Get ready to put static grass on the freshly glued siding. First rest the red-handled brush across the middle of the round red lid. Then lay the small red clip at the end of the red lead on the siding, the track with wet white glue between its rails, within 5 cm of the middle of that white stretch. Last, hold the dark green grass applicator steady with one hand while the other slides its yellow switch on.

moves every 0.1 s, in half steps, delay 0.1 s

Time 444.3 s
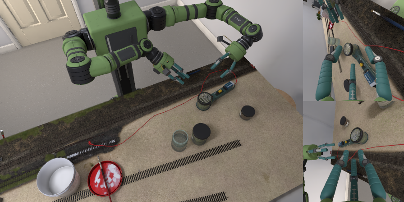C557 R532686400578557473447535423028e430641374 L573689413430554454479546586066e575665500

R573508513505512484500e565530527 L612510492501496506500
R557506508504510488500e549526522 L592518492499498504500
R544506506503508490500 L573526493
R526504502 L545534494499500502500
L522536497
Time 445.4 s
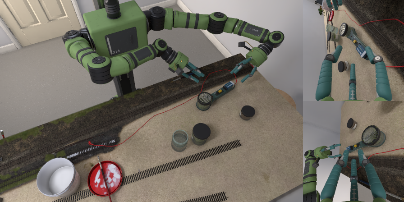C557 R548688403581550468445543429028e446649380 L596697412428551452476546586066e576668473

L496514495503498500500
L493530492
L487546490506498499500
L486556489506500499500
L486556489506500499500
L487550490
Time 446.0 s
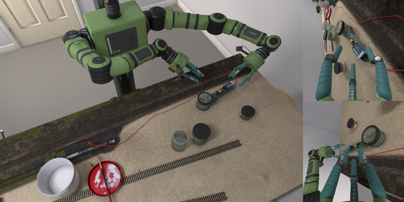C557 R548688403581550468445543429028e446649380 L595703410429552453475543586066e576670474

L490538493
L492528494
L497516498
L498508499
hold
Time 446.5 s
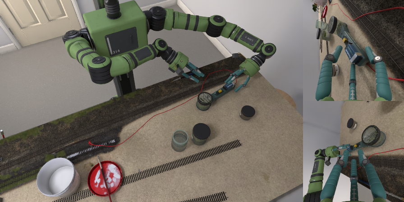C557 R548688403581550468445543429028e446649380 L592712409429553454475542587066e576673474

hold
L500500500500500500469
hold
hold
hold
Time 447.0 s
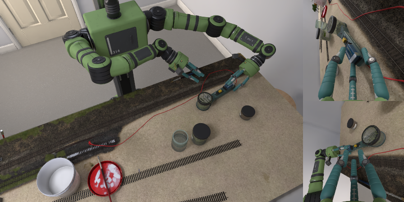C557 R548688403581550468445543429028e446649380 L592712409429553454475542587040e576673474

hold
hold
L500500500500500500492
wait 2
L496500499500498500500
L493500500500494500500
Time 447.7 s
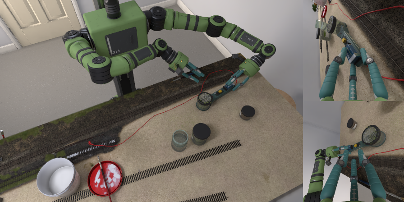C557 R548688403581550468445543429028e446649380 L592712409429553454475543587040e576673474

L484500501500488500500
R500502500 L478500503502482501500
R507508498 L468500503502478501500
R512518494 L462500504499474502500
R520530493 L458500503500472500500
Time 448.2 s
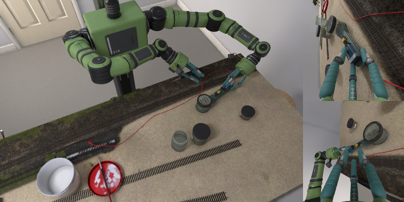C557 R548688403581550468445543429028e446649380 L589712409434554447467542584040e576672487

R524538491 L458500503499472502500
R527540491500500500500 L462500501500476503500
R526538489 L469500501499482502500
R522530491 L477500500499488502500
R516524495e508508506 L484498501499492502500
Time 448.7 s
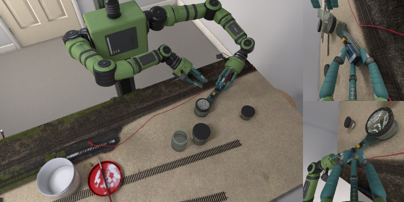C557 R554697401581550468445543429028e450656382 L580712409447554434450542575040e573667505

Re506502505
R503506500
L500498500500500500500
hold
hold
